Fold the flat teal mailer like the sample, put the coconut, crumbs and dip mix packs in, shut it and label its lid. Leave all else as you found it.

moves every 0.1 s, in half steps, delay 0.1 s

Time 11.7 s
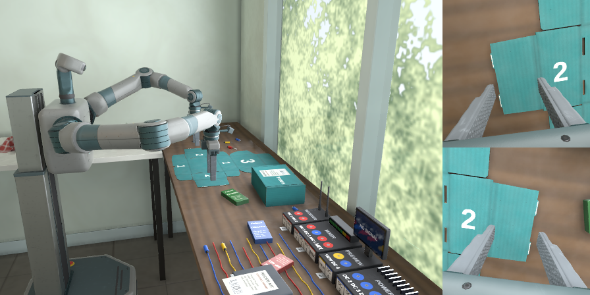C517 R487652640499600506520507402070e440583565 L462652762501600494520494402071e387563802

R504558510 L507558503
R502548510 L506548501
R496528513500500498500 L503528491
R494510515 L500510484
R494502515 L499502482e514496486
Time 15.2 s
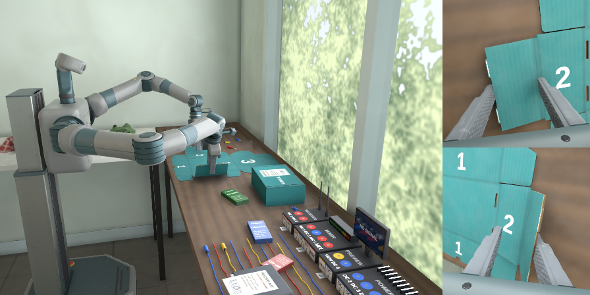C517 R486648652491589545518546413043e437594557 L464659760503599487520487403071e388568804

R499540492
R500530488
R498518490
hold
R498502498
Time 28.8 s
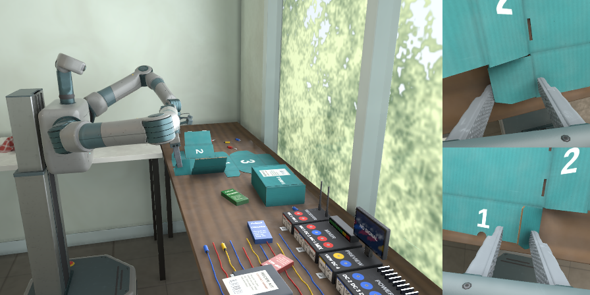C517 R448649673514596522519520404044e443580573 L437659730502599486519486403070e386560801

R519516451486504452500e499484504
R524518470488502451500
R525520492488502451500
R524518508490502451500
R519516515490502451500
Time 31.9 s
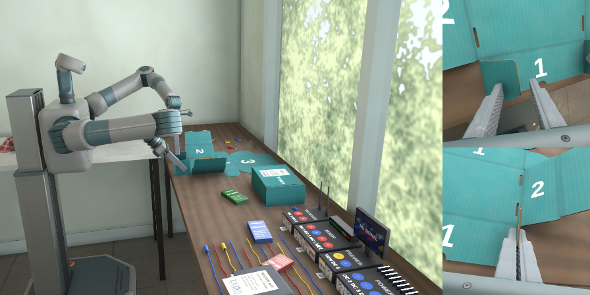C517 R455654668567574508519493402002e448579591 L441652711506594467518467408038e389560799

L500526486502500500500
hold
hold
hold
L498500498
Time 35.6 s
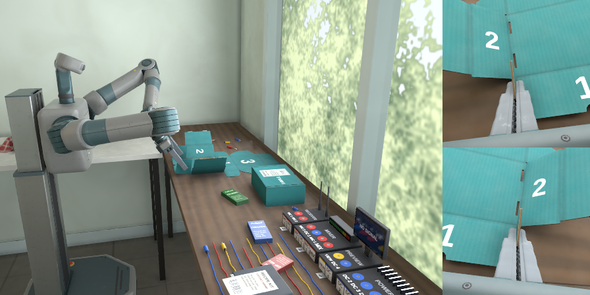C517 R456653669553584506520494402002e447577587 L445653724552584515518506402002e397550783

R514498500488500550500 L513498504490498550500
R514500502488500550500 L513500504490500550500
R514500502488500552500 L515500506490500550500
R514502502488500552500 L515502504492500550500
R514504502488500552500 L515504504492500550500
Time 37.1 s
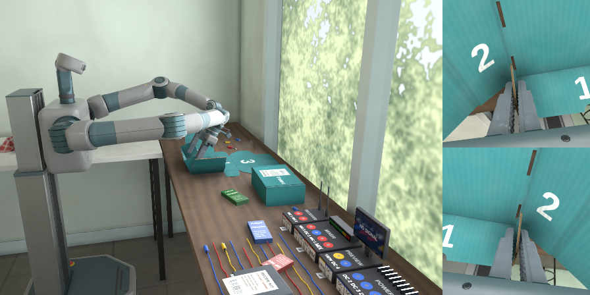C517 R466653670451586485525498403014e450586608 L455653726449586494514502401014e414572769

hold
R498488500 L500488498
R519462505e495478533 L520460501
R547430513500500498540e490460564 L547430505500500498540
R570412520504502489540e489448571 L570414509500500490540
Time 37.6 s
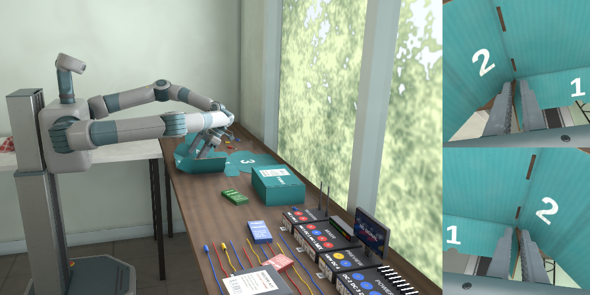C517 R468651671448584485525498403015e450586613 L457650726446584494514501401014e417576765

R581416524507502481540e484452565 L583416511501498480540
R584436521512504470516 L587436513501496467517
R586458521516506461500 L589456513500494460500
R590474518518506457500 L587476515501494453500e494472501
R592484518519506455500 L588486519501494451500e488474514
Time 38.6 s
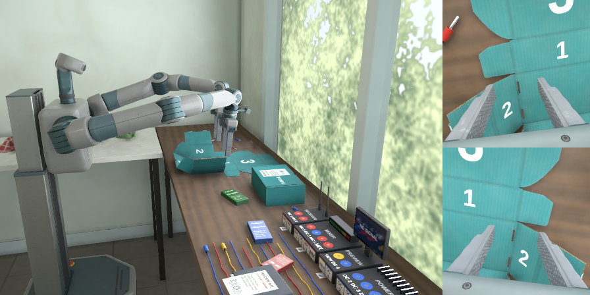C517 R505638676492600504520506402070e448572616 L493638736493599492519493402070e415566762

R545602453 L524600563
R519580463 L502580540503500493500
R505544479 L495544521
R497512492500500498500
hold
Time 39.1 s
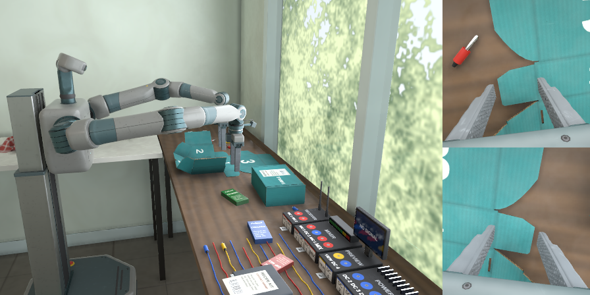C517 R514653669499600506520506402070e450580609 L499653745501600494519493402070e415574769

hold
hold
hold
hold
R496496499 L494496499
hold
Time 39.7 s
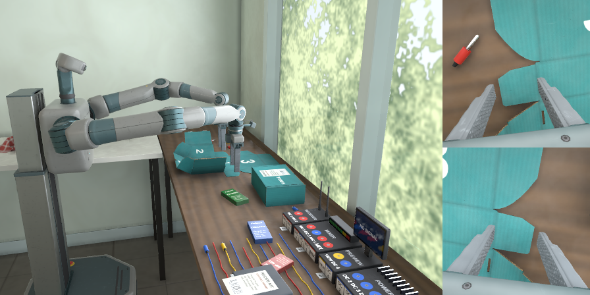C517 R514653669499600506520506402070e450580608 L499653746501600494519494402070e415574770

R496496499 L494498499
hold
hold
hold
R498520500500502500500 L502518498e515518481
R498540502 L506536497e517530479
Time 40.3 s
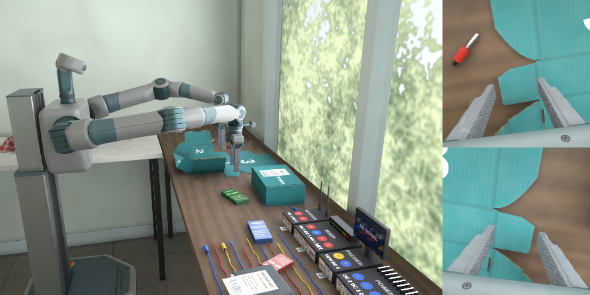C517 R513653669499600506520506402070e450580608 L498653746501600494519494402070e414574770

R498550502 L505548495e517536481
R499544504500502500500 L503542495e516534485
R496524511 L502526490500500500500e511524482
R493510517 L500510484
R493502517 L499500482
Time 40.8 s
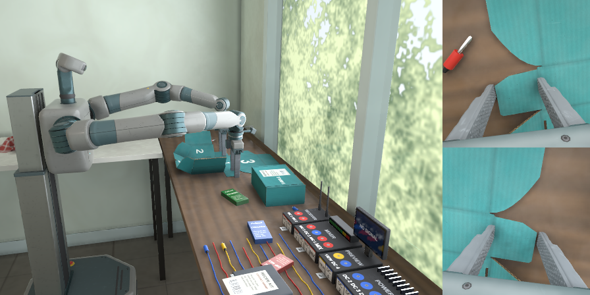C517 R514660669499600506518506402071e450584609 L499660745501600494519494402070e416578768

R494496515 L500494486
R494480515 L500478486
R493462517 L502460484
R489446522 L500446476
R488442528 L501442467
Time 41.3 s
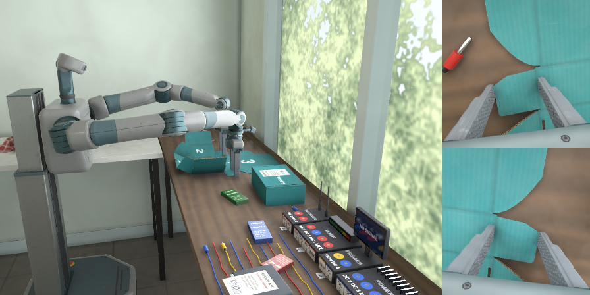C517 R514659670499600504518504402072e450583611 L500659744501600495519495402072e416577767

R488444538 L502446459
R489452536e496480537 L502454461
R494466503 L495468497
R503488465506500501500 L489488534494500499500e492500524
R508534448510500502500 L488534552490500498500e487524545
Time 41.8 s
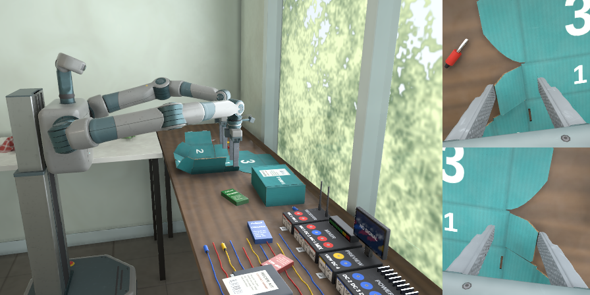C517 R513648675499600504518504402071e449577615 L500648739501600495519495402070e417573763

R504572459514500502500 L490572538485500496500
R497574494514500502500 L494576503486500498500
R493548523510500502500 L503550477
R492518530 L502518471494500499500
L499502480
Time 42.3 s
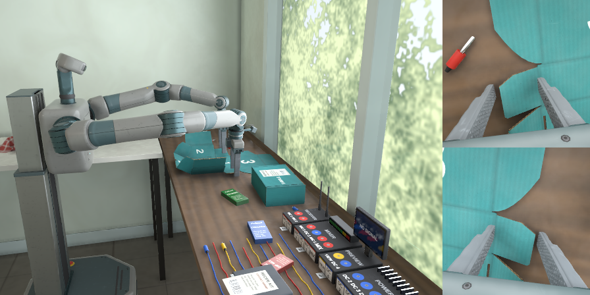C517 R514659670498599512518512402070e450584606 L500659745502599487519487403070e415578771

R493498507502500500500
hold
hold
hold
R494480515510500502500
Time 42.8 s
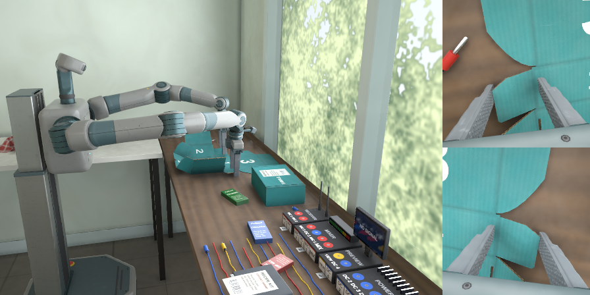C517 R513659671498599513518513403071e450584606 L500659743502599487519486403071e415579770

R492460524521500503500
R489446534531500505500
R488444542533500507500
R486450553
R487456557512500502495
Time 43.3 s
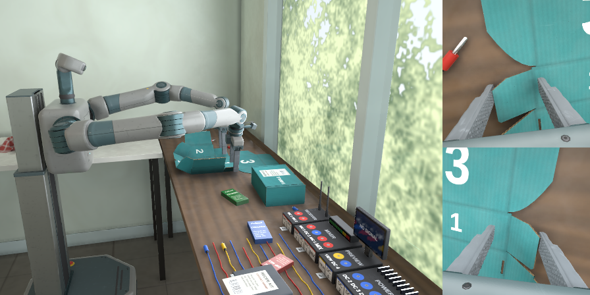C517 R512652675495597525517526405071e450584603 L500659743502599487519487403071e415579770

R485472561506500501500
R485492559504500499485
R486512553506500501500
R487526549506500501490
R490536538
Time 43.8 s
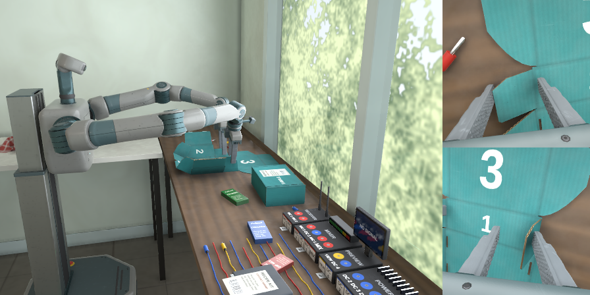C517 R510648687494595531517532407054e450583608 L500659742502599486519486403070e415579770

R491540532502500500494e503524532
R493536521
R494526513498500498500
R497514505
hold
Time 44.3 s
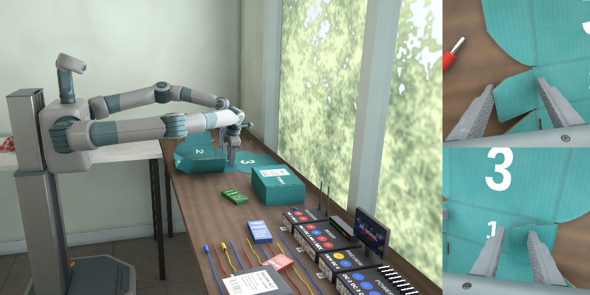C517 R509655693494594533517533407038e451587612 L500659742502599486519486403070e415579770

hold
R498498498500500500497
hold
R497494496498500500500
R498476488490500498500
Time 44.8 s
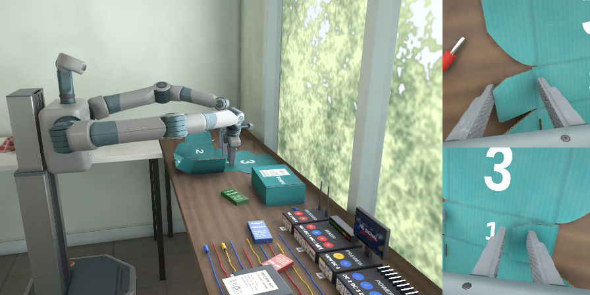C517 R509656693494595532517532407035e451587613 L500659742502599486519486403070e415579770

R502460473477500495509
R505460455469500493500
R509478438465500493500
R509508430463500498500
R508530432462500502500
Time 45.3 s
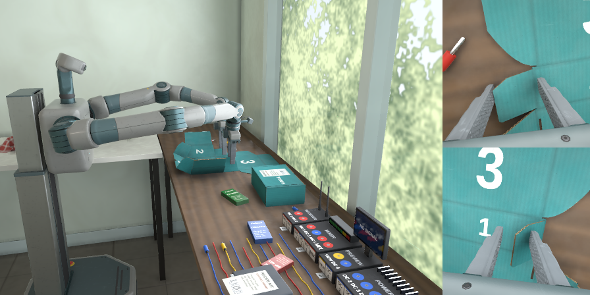C517 R510651687497598518518518403044e450581617 L500659742502599486519486403070e415579770

R505536453464500504500
R500528476468498505500
R497512492478498503500
R494504499
hold
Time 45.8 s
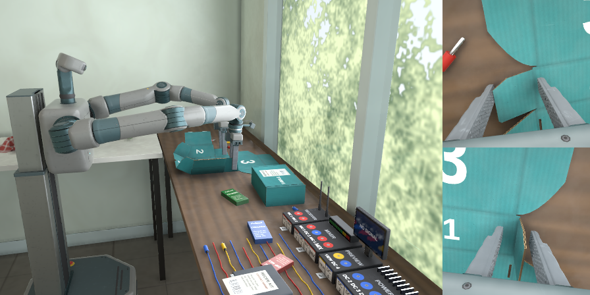C517 R512656679494600495519496402044e448583629 L500659742502599486519486403070e415579770

hold
hold
R498498498500500498460
R498498498500500498460
R498498498500500500470
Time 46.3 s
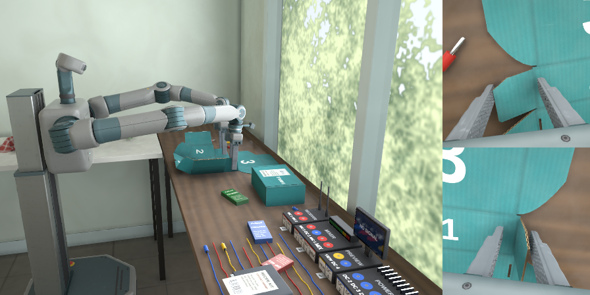C517 R511657679494600493519494402029e448584630 L500659742502599486519486403070e415579770

hold
hold
R495498505
R493498509 L497494496
L498478488491500497500
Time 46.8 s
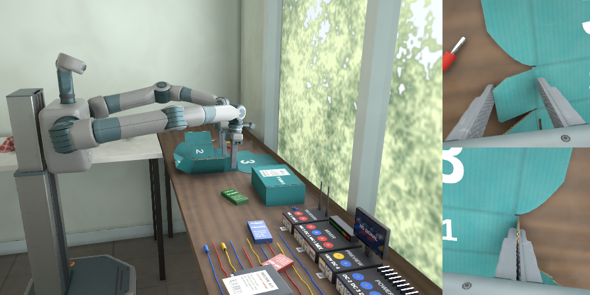C517 R512656679494600492519493402002e448584631 L500659743502599486519486403070e415579770

L501460478481500495500
L503448467471500494500
L504446461467500493500
R494498501 L506450450
R495498497 L509456442488500498496e512494470
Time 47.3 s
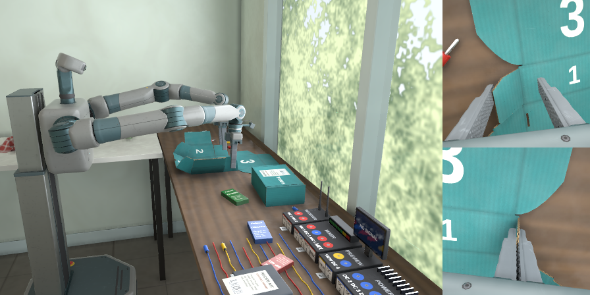C517 R511656680494600492519493402002e448584632 L500652739505597474518474405070e414578774

R497498494 L510472434e517496455
L508492436496500499488e522504458
R497498494 L508514444496500499500
L506526450494500499490
L506536459
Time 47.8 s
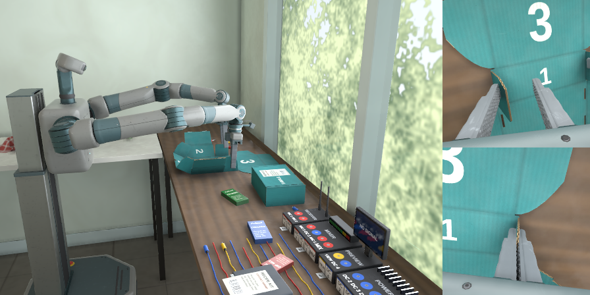C517 R511656679494600493519494402002e448584631 L503648727506595468518468407054e415577769

L503540467498500498494
L501536478500500500500
L500526486502500500500
hold
hold
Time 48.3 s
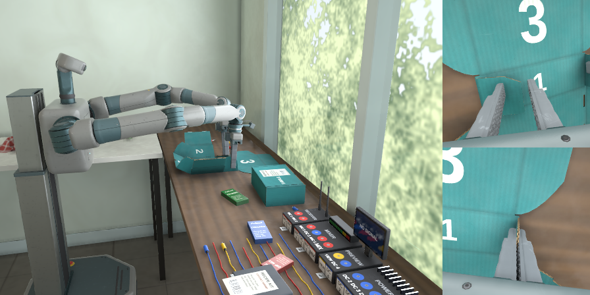C517 R511656679494600492519494402002e448584631 L504655721506594467518466408038e418582766

L498500498502500500500
L498500498502500500497
hold
L496494501502500500500
L494476511510500502500
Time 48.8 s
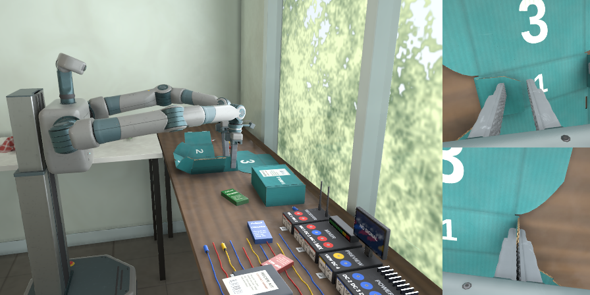C517 R511656679494600492519494402002e448584631 L504656721506595468518468407035e418582765

L492458526521500505509
L489460544531500505500e508464460
L485478559535500507500e508472462
L482508568536500511500e514494457
L480530566535500517500e520522446
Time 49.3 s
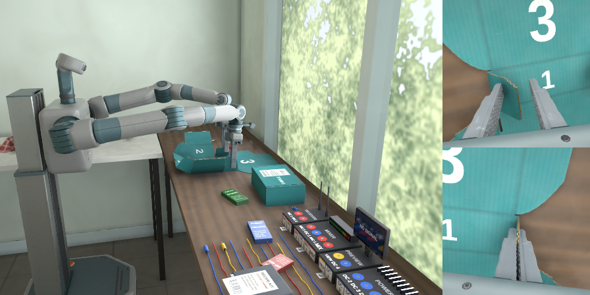C517 R511656679494600493519494402002e448584631 L503651727503598482518482403044e418576762

L485534545533500517500e531534426
L491526522527500516500
L494514503518500511500
hold
L496500499504500501500
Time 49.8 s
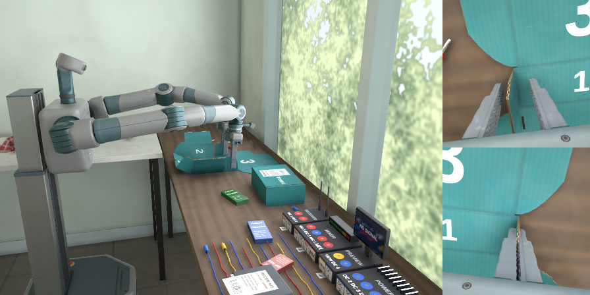C517 R511656679494600493519494402002e448584631 L501656735493600502519504402044e422579750

hold
hold
L496498499500500500460
L496498499500500500460
L496498499500500500467
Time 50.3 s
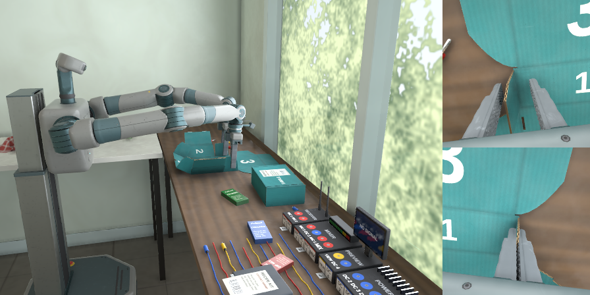C517 R511656679494600493519494402002e448584631 L501657735492600504519506402033e422580749

hold
hold
hold
R496496499502500488500 L494496501502500488500
R493492497505500477500 L492492499505500477500
R490490498507500467500 L490490500507500467500
